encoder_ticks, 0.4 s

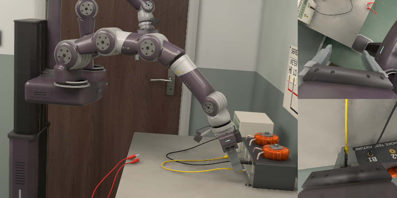R joints 21 68 11 54 20 26 -37, 652 -377 57, 41 0 -91, -1 100 -1, 11. L joints 8 -10 4 134 27 48 81, 316 147 330, 14 -32 -94, -96 -29 -5, 94. Torso joints 821. Base. Camera 423 -1832 560, -5 98 -20, 100 6 6
2283,2821,2174,2658,2271,2339,1623,11,2138,1933,2098,3578,2356,2600,2969,94,821,0,0,2048

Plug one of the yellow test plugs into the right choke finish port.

2281,2828,2170,2650,2267,2343,1627,0,2138,1933,2098,3577,2356,2600,2970,94,820,0,0,2048
